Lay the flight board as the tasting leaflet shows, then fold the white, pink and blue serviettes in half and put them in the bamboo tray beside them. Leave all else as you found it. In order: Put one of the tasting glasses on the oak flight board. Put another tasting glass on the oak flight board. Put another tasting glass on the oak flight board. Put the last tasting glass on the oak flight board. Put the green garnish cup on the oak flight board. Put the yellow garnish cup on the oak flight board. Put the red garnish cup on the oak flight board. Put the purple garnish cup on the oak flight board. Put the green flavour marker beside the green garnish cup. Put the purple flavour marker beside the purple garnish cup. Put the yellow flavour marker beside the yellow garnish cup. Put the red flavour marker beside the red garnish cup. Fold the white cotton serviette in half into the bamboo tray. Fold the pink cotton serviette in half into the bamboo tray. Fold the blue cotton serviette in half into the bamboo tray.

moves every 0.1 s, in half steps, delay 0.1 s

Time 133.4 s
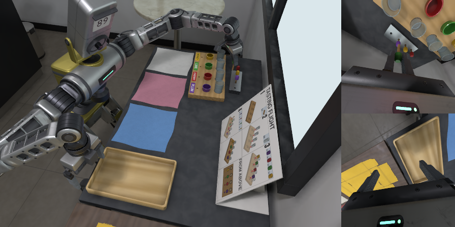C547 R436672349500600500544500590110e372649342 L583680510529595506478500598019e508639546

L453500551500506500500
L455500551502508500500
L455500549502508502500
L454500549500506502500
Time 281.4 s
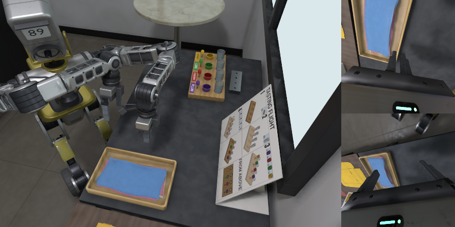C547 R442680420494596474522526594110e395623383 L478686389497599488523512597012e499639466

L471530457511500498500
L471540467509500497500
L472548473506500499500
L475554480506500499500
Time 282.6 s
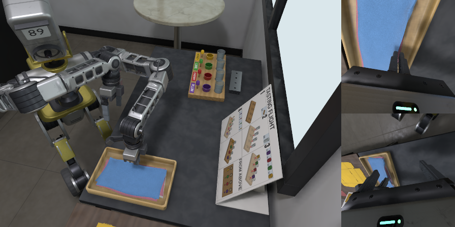C547 R442680420494596474522526594110e395623383 L468709380500600500523500597005e492647447

L501512504
L501510504
L501510504
L501512506
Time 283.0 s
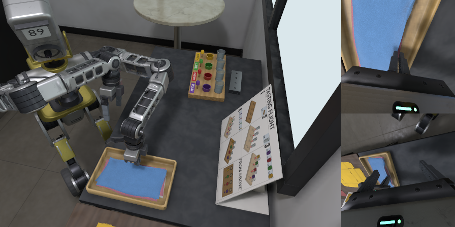C547 R442680420494597474522526594110e395623383 L468712380500600500523500597005e493648447

L501512506
L501510504
L502506502
hold
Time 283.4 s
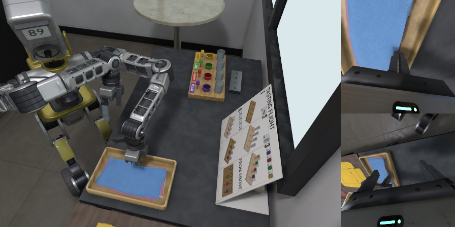C547 R442680420494597474522526594110e395623383 L468714381500600500523500597005e493649448

hold
L500500500
hold
L500502500
L500504500
L500508500
L498508498
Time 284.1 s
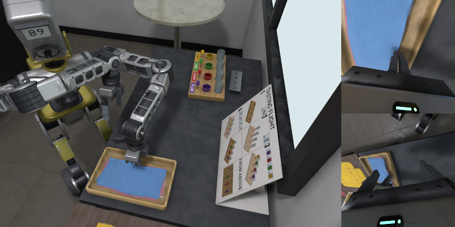C547 R442680420494596474522526594110e395623383 L469715382500600500523500597005e493649448

L498506498
hold
L500502500
hold
hold
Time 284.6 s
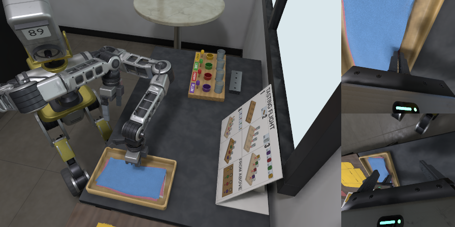C547 R442680420494596474522526594110e395623383 L468716381500600500523500597005e493650448

hold
L500494500
L500488500
L500484500
L500482500
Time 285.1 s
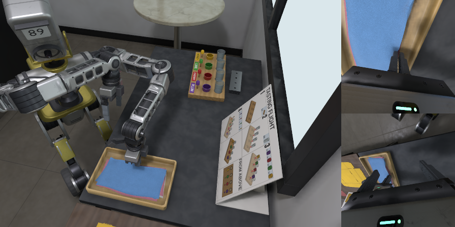C547 R442680420494596474522526594110e395623383 L468714381500600500523500597005e493650448

L502476500
L502470502500500500505
L505458507498500500500
L514448512498500500508e507474521
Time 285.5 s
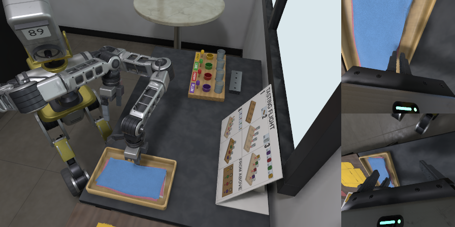C547 R442680420494597474522526594110e395623383 L469708382500600500523500597009e493647449

L523442520496500501500e512470536
L530442529493500503511
L535446534494500501500
L537450536494500501515
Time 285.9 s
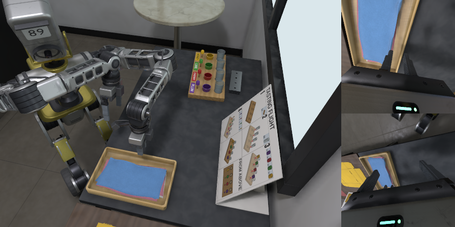C547 R442680420494597474522526594110e395623383 L475694388499600495523505597028e497641459

L535458544493500503500
L534468552491500503516
L533478560491500503500
L532482562491500503516
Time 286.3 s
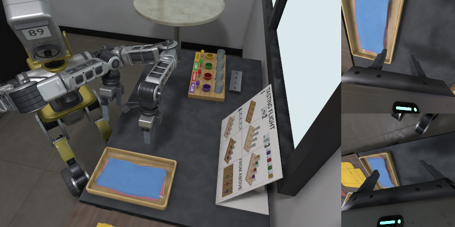C547 R442680420494597475522526594110e395623383 L482687397497599489523511597059e500640470

L532484562492500501500e509506582
L532484562492500501516e503506580
L530484562491500503500
L530484562491500503513
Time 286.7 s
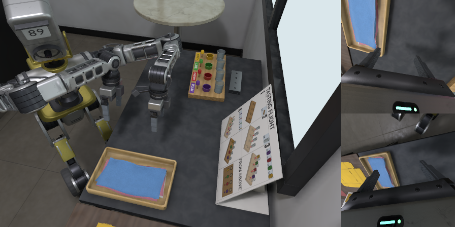C547 R442680420494597475522526594110e395623383 L489683411496598482523518596091e503642489

L529486557491500503500
L526488551491500503506
L520490538
L514492527498500500500
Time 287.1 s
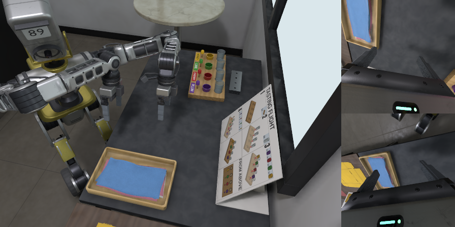C547 R442680420494597475522526594110e395623383 L495680424494597475522525594110e501647505

hold
L501500504
hold
hold
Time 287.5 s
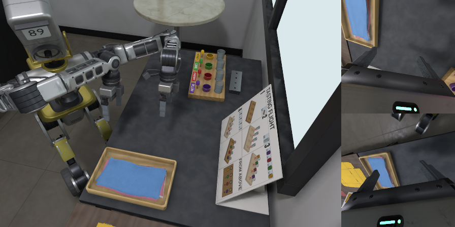C547 R442680420494597475522526594110e395623383 L496680426494597475522526594110e500648509

hold
hold
hold
hold
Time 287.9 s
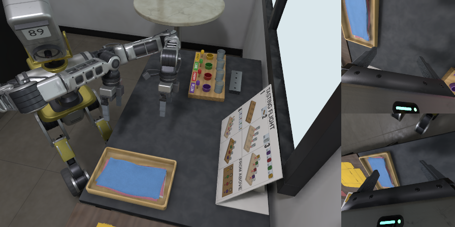C547 R442680420494596474522526594110e395623383 L496680426494597475522526594110e500648509

hold
hold
hold
hold
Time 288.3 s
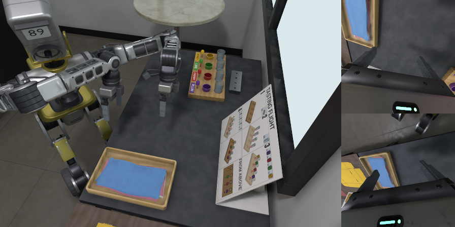C547 R442680420494596474522526594110e395623383 L496680426494597475522526594110e500648509

done
